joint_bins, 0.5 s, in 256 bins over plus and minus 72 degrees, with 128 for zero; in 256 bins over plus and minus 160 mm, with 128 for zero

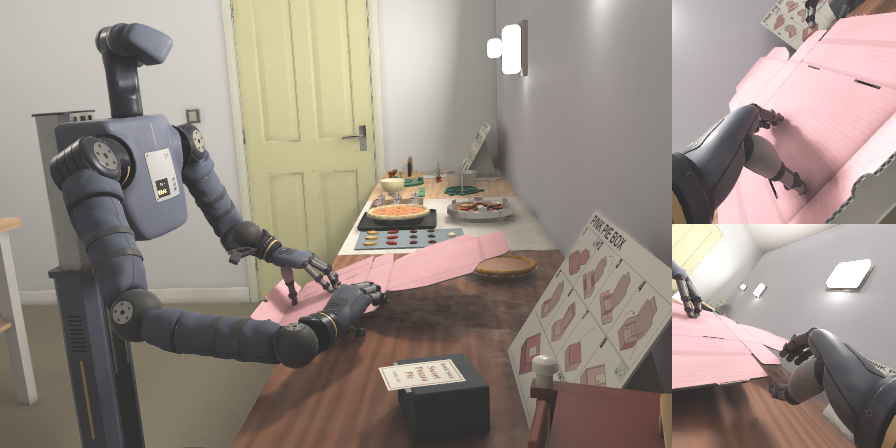R joints 28 28 -7 60 121 -72 -93, 612 -223 868, 36 74 -57, 25 51 82, 45, tips 15 17 125, 21 77 125, 4 77 126, -12 78 122, -27 80 109. L joints 13 28 -57 126 -22 -71 48, 443 49 819, 41 1 -91, -88 28 -39, 96, tips 14 13 123, 21 -105 125, 4 -106 125, -13 -107 122, -27 -101 104. Torso joints 675. Base. Camera 798 -1355 1298, -20 96 -21, 98 19 -7

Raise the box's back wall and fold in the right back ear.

125 124 123 138 126 139 131 122 128 128 128 128 128 128 128 128 128 128 128 128 128 128 128 128 128 128 128 127 129 129 244 129 127 128 128 128 128 128 128 128 128 128 128 128 128 128 128 128 128 128
